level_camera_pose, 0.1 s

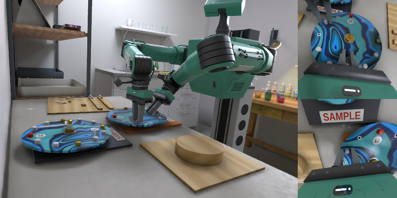R -26 237 780, 0 100 -1, -65 0 76, 25. L 23 240 921, -60 72 -35, -51 0 86, 13. Base. Camera 292, 2 19 98, 100 -8 0
R494559445500600499435500576025 L506560480440572465449500586013 B500500500

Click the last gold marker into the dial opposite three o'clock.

R493555446500600500436500577030 L506563480442574466449501586013
